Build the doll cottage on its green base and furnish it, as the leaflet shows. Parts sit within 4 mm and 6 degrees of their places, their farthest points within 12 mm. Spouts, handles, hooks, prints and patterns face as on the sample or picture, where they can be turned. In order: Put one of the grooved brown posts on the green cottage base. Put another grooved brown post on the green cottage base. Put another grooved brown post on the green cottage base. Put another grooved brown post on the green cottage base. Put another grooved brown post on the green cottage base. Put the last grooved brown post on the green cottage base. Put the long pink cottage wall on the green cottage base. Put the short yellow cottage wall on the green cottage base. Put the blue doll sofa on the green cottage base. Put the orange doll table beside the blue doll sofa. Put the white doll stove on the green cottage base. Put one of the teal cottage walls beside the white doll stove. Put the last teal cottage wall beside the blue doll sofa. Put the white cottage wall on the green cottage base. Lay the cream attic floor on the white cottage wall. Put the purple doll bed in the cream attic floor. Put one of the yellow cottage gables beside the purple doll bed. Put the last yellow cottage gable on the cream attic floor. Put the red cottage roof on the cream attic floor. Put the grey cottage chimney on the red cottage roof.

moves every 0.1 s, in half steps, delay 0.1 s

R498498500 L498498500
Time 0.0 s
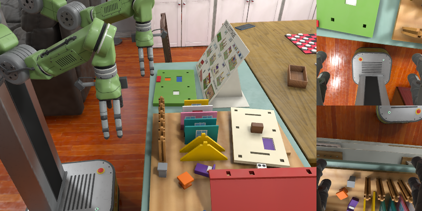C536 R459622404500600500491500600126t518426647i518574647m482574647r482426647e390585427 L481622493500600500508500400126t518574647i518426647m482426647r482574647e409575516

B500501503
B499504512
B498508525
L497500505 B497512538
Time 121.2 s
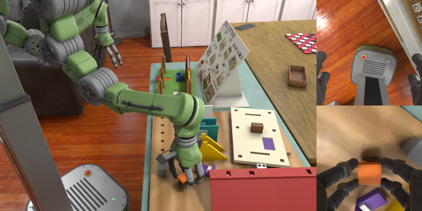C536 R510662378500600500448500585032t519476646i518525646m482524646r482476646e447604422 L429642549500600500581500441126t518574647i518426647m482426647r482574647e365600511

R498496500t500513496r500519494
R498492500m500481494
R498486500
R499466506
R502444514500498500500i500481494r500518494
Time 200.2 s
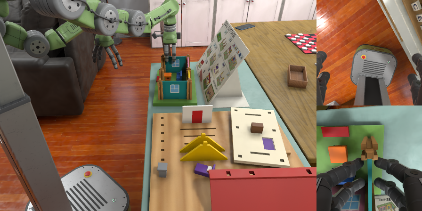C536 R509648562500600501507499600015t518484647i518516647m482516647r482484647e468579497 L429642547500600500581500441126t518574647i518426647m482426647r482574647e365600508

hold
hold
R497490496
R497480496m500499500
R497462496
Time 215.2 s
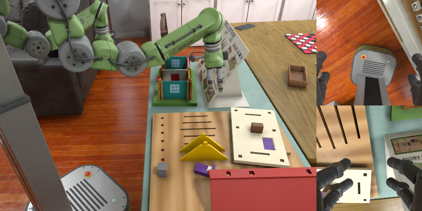C536 R553636463515599498515499599055t518465647i518536647m482536646r482464646e473593444 L429642547500600500581500441126t518574647i518426647m482426647r482574647e366601509

R577500395497504492500
R577506397498504490500
R570522406498504490500
R560538418499504492500
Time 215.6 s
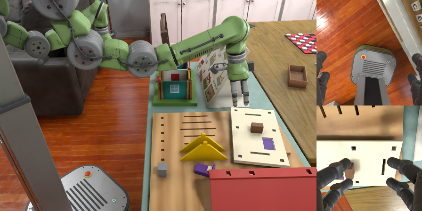C536 R571637440520598497518500598055t518465647i518536647m482536646r482464646e484590436 L429642547500600500581500441126t518574647i518426647m482426647r482574647e366601509

R544548439497504492500
R528548462
R513534483
R503518495
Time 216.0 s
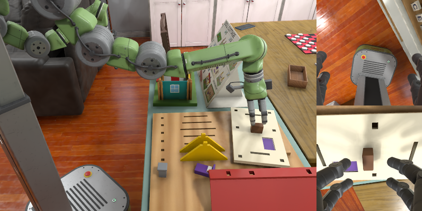C536 R580648428522597495520501598055t518465647i518536647m482536646r482464646e488590432 L429642547500600500581500441126t518574647i518426647m482426647r482574647e366601509

hold
hold
hold
hold
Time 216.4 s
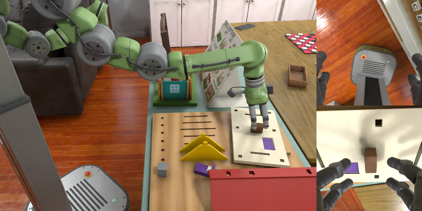C536 R580649428523597495520501598055t518465647i518536647m482536646r482464646e488590432 L429642547500600500581500441126t518574647i518426647m482426647r482574647e366601509

hold
hold
R496498503
hold
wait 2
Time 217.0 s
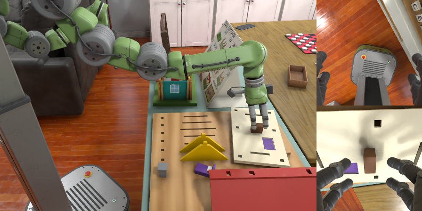C536 R580649428523597495520501598055t518465647i518536647m482536646r482464646e488590433 L429642547500600500581500441126t518574647i518426647m482426647r482574647e366601509

R496504503t500506500i500494500m500494500r500505500
R496512503t500511500i500489500m500489500r500511500
R496522503502500498500t500512500i500488500m500488500r500512500
R498526500t500512500i500487500m500488500r500512500
R498526498t500511500i500488500m500488500r500512500
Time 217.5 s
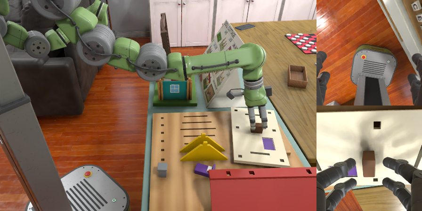C536 R580653429524597495520500598034t518476647i518525647m482526647r482474646e488592433 L429642547500600500581500441126t518574647i518426647m482426647r482574647e366601509

R498522500t500503499i500495499m500495499r500505499
R498514500t500513496i500482493m500482494r500518494
R498508500t500521490i500470485m500471486r500529486
Rt500527486i500463479m500464479r500536480
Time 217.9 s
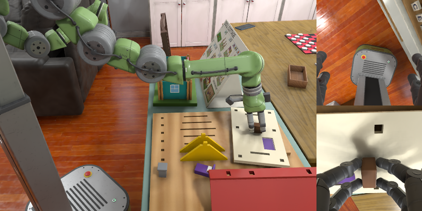C536 R580658429524597495520500598017t518483646i518516646m482517645r482483645e488592433 L429642547500600500581500441126t518574647i518426647m482426647r482574647e366601509

R496502501t500526486i500464479m500464479r500535480
hold
Ri500464479
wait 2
R496496501
R496486501
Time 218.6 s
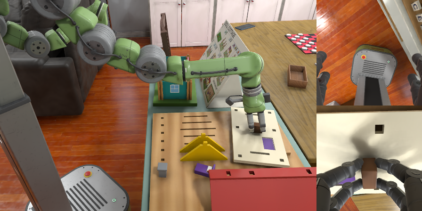C536 R580658429524597495520500598015t518485645i518516645m482516645r482484645e488592433 L429642547500600500581500441126t518574647i518426647m482426647r482574647e366601509

R498462500
R500436498
R498418498
R496406501
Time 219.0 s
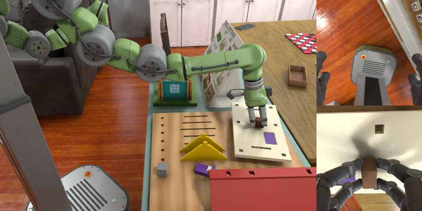C536 R580647428524597495520500598015t518485645i518516645m482516645r482484645e487591432 L429642547500600500581500441126t518574647i518426647m482426647r482574647e366601509

R498400500
R498402500
R498404500
R498404500
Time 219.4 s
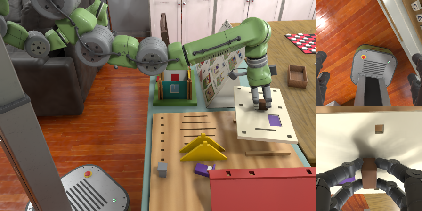C536 R580627429524597495520500598015t518485645i518516645m482516645r482484645e489584433 L429642547500600500581500441126t518574647i518426647m482426647r482574647e366601509

R498402502
R497402505498498500500
R493404516498488500500
R491402530500478500500
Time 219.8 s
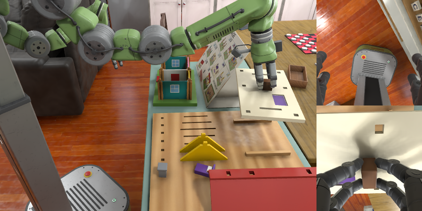C536 R580607430524597496516500599015t519485645i518516645m482516645r482484645e492574433 L429642547500600500581500441126t518574647i518426647m482426647r482574647e366601509

R486412547500464500500
R481422562500452500500
R475446574500442500500
R473468578500438500500
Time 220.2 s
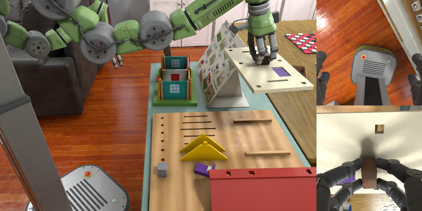C536 R576592443525597504483500598015t518485645i518516645m482516645r482484645e492566437 L429642547500600500581500441126t518574647i518426647m482426647r482574647e366601509

R471484578500436502500
R471490576500438500500
R467496575500438500500
R464496573500436500500
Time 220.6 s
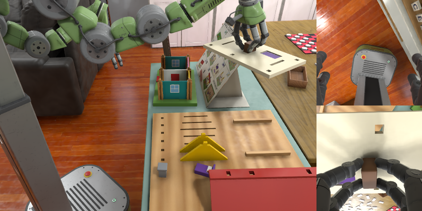C536 R570591461519597515439500579015t519485645i518516645m482516645r482484645e489564442 L429642547500600500581500441126t518574647i518426647m482426647r482574647e366601509

R464494571500438500500
R462496572500438500500
R460496570500436500500
R457494569500436500500
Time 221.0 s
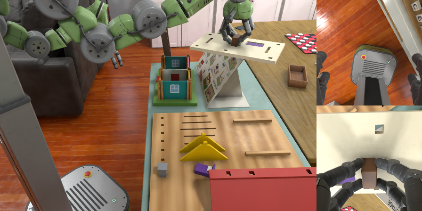C536 R563591476510597521409500542015t519485645i518516645m482516645r482484645e487561447 L429642547500600500581500441126t518574647i518426647m482426647r482574647e366601509

R455494567502438500500
R453494565502438500500
R451496566500436500500
R451494564500438500500e495486531
